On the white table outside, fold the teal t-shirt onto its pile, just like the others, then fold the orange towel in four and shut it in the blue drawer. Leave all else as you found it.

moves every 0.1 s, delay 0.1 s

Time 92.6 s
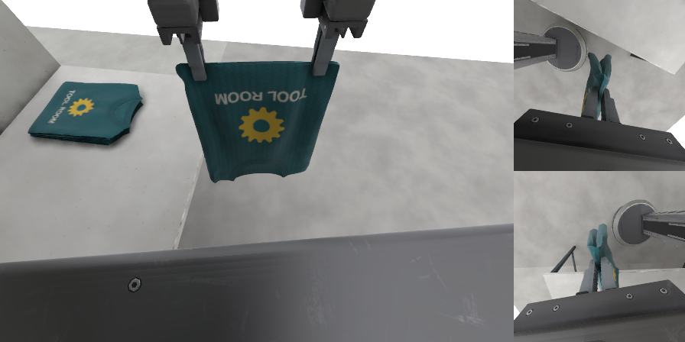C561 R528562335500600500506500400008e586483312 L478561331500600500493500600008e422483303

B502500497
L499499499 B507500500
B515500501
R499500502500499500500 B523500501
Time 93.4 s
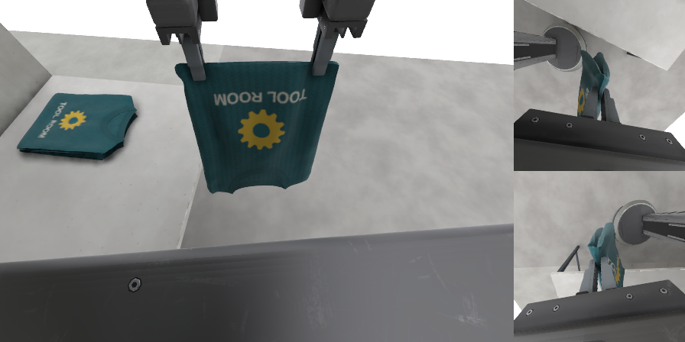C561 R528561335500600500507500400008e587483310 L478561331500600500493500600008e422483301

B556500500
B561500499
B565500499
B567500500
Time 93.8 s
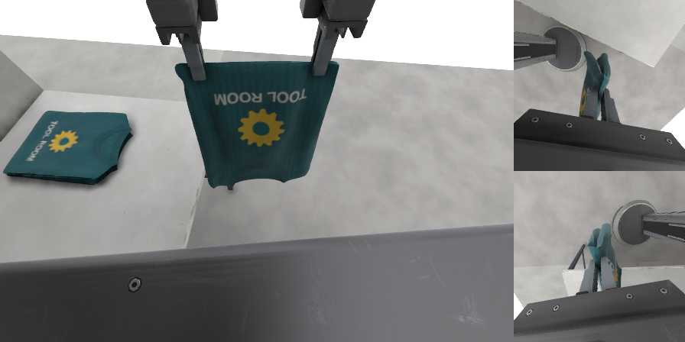C561 R528561335500600500507500400008e587483309 L478561331500600500493500600008e422483300

B570500500
B570500500
B571500499
B570500499
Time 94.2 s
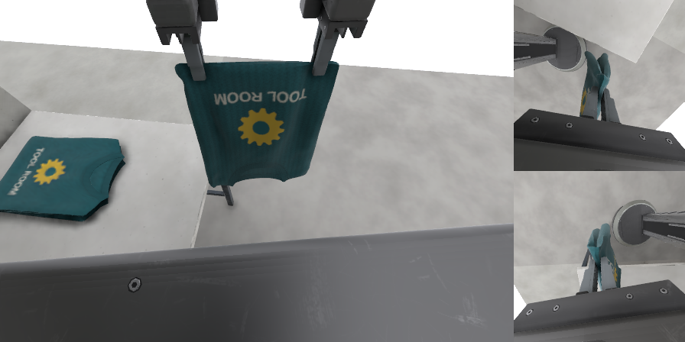C561 R528561335500600500507500400008e587483308 L478561331500600500493500600008e422483299

B568500500
B566500500
B562500500
B558500500
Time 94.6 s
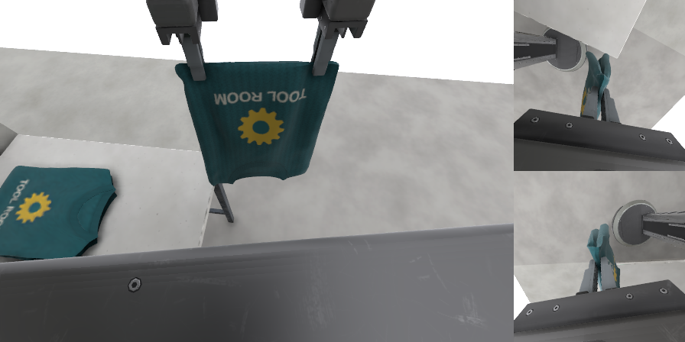C561 R528562335500600500507500400008e587483308 L478562331500600500493500600008e422483299

B553500500
L500499498 B547500499
B541500499
B534500500
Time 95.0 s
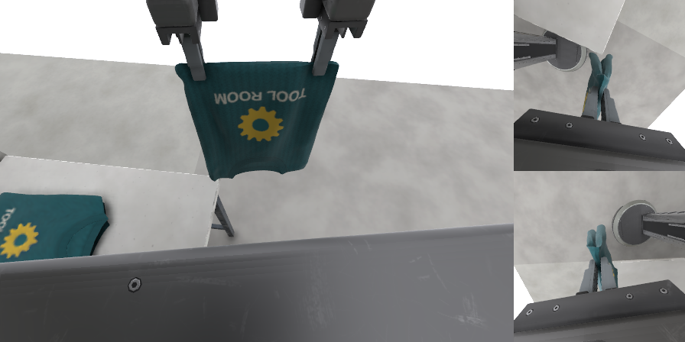C561 R528562335500600500507500400008e587483311 L478561331500600500493500600008e422483303

B526500500
B518500500
B510500500
B504500501
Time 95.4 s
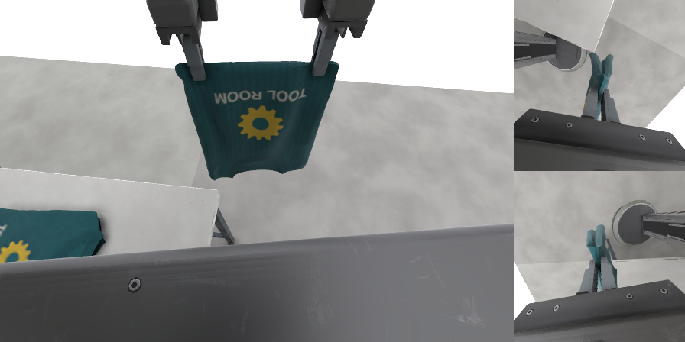C561 R528562335500600500507500400008e587483310 L478562331500600500493500600008e422483302

B500500506
B500500514
B500500522
R498500501 B500500530
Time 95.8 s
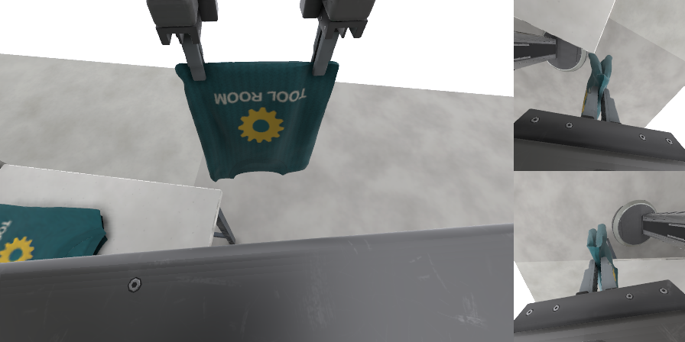C561 R528561335500600500507500400008e587483311 L478561331500600500493500600008e422483304

B500500537
L498500499 B500500545
R499499499 B500500551
B500500556
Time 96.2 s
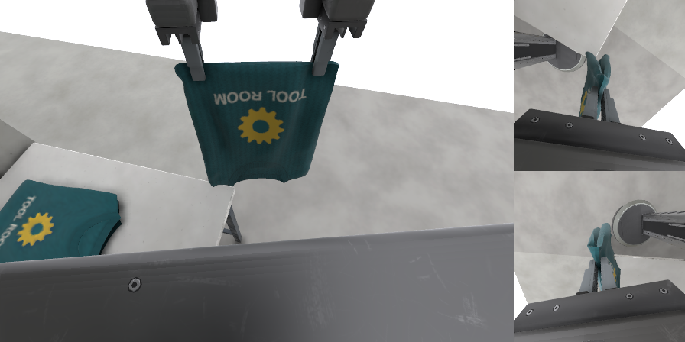C561 R528562335500600500507500400008e587483311 L478562331500600500493500600008e422483303

B500500562
R499500500 B500500567
B500500573
L499499499 B500500576
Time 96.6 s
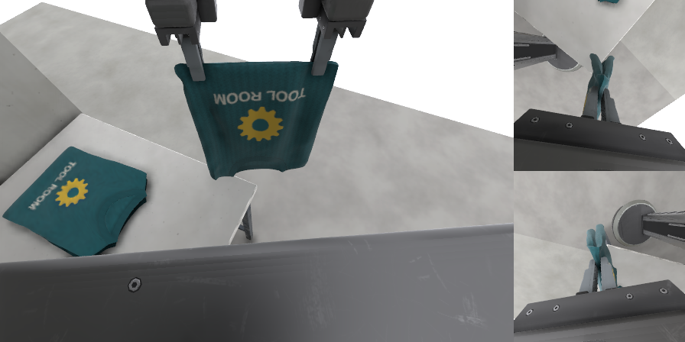C561 R528562335500600500507500400008e589483309 L478562331500600500493500600008e424483305

B500500578
L499499499 B500500580
L500499499500499500500 B500500581
B500500583
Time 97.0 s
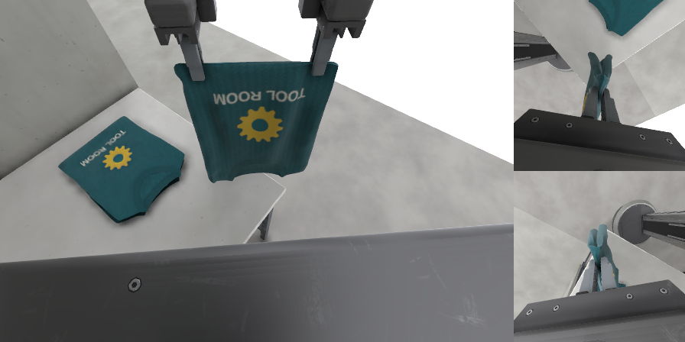C561 R528562335500600500507500400008e589483309 L478561331500600500493500600008e424483305

B500500584
L499500500 B500500583
B500500581
B500500579
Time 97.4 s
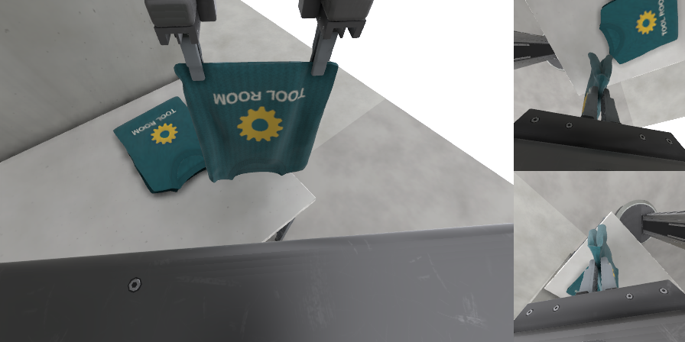C561 R528562335500600500507500400008e589483309 L478561331500600500493500600008e424483305

B500500576
B500500571
L501499499 B500500565
B500500561
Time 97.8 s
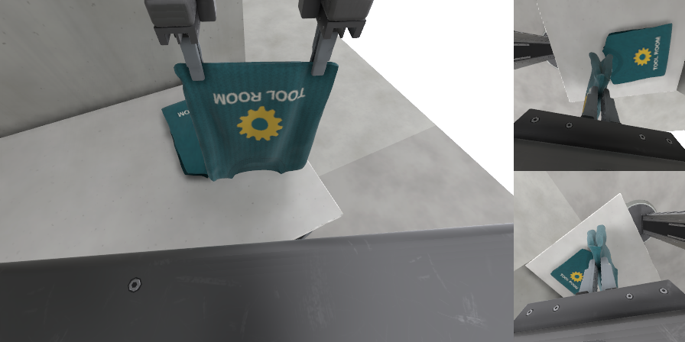C561 R528561335500600500507500400008e589483310 L478561331500600500493500600008e424483305

B500500555
B500500550
B500500542
L501500500 B500500535
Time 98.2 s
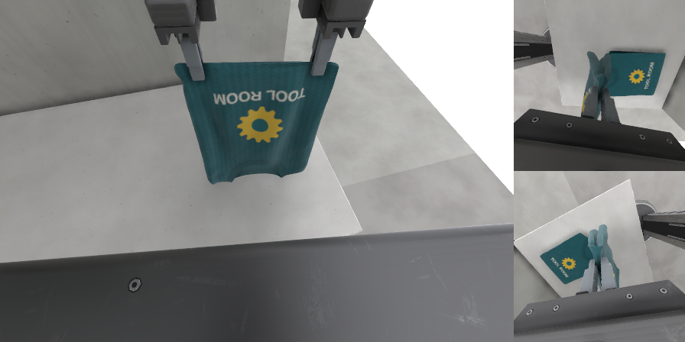C561 R528561335500600500507500400008e588483310 L478561331500600500493500600008e423483304

B500500528
R502500500 B500500520
B500500512
L502499499
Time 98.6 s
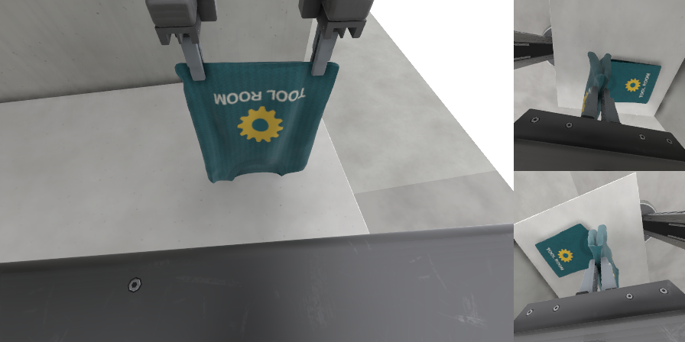C561 R528562335500600500507500400008e587483311 L478561331500600500493500600008e422483303

R501499499
R501499499 L501500500
L500500500
hold
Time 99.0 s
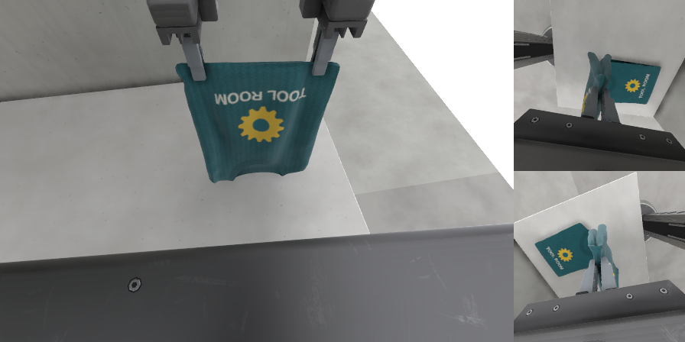C561 R528561335500600500507500400008e587483312 L478561331500600500493500600008e422483303

hold
hold
hold
hold
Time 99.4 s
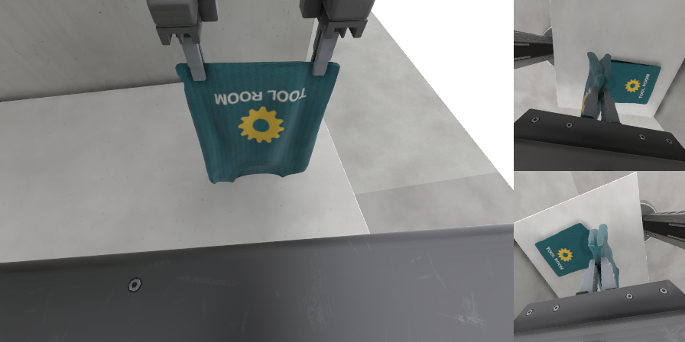C561 R528561335500600500507500400008e587483312 L478561331500600500493500600008e422483303

hold
hold
hold
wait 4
R501502499 L501502499
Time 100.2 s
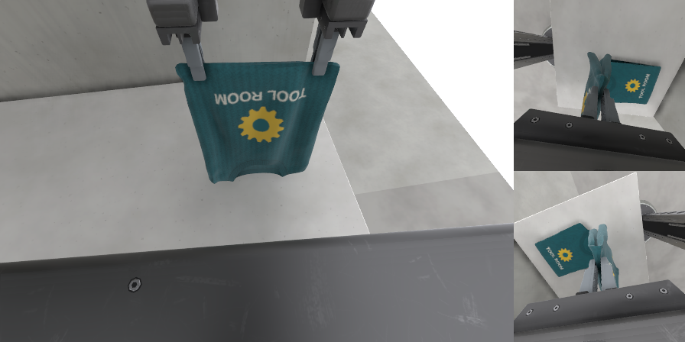C561 R528561335500600500507500400008e587483312 L478561331500600500493500600008e422483303

R501504499500499500500 L501504498500499500500e501498498
R502506499 L502506496
R502508498500498500500 L503508495500498500500
R503510497500497500500 L504510493500497500500
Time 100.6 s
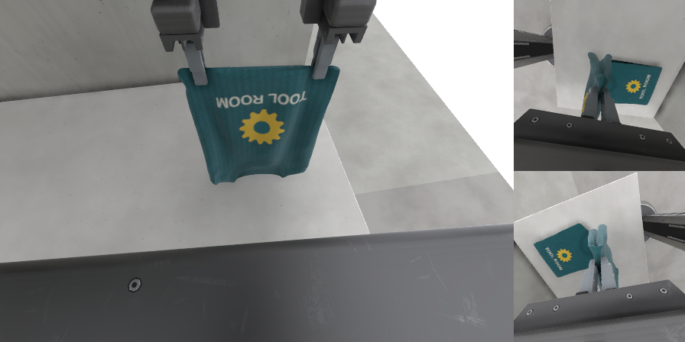C561 R529563334500600500508500400008e587483312 L479563330500600500492500600008e422483303

R503512497500497500500 L504512493500497500500
R504514497500497500500 L505514492500497500500
R505516497500497500500 L506516491500497500500
R506517496500497500500 L506517490500497499500
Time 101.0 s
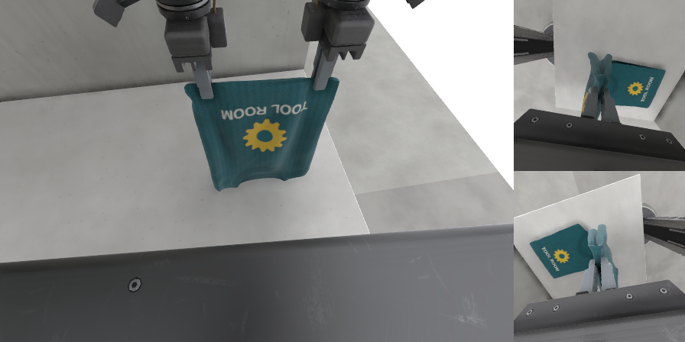C561 R530568333500600500512500401008e589486314 L480568328499600500488500599008e423485305

R505516496500497500500 L506516490500496499500
R504514497500497500500 L505514491500496500500
R503514497500497500500 L504513492500497500500
R503512498500497500500 L504511493500498500500
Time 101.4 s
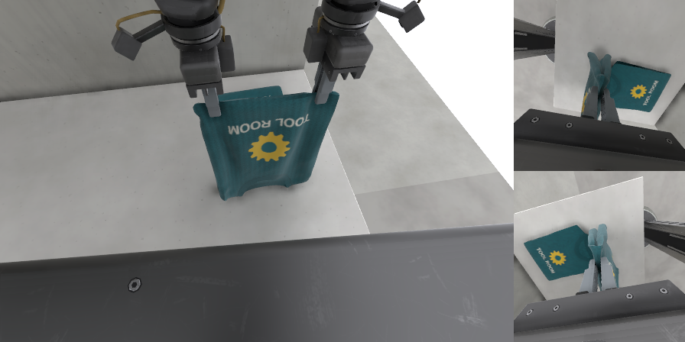C561 R532575332500600500517500401008e591489317 L483576323500600500482500598008e424489309

R503509498 L504510494500498500500
R503507498500498500500 L503507495
R502505498 L502505497500499500500
hold
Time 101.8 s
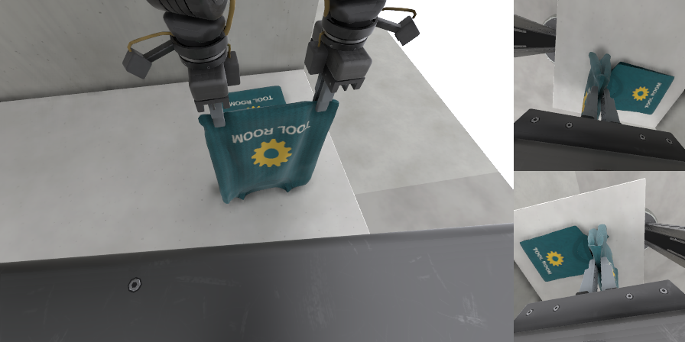C561 R533579331500600500520500402008e592492318 L485579321500600500481500598008e425491311

hold
hold
hold
hold
B506500500
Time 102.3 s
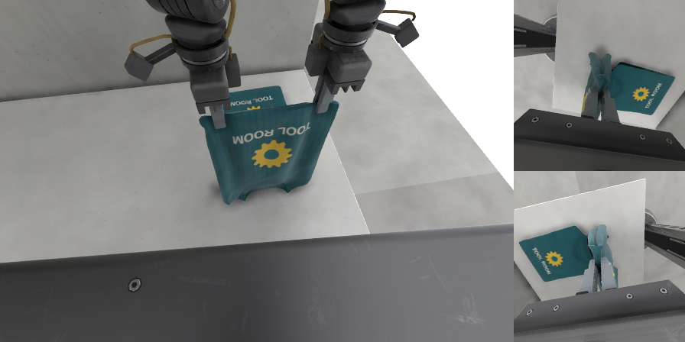C561 R533580331500600500520500402008e592492319 L485580321500600500480500598008e425491311

B519500500
B535500500
B547500500
B551500500
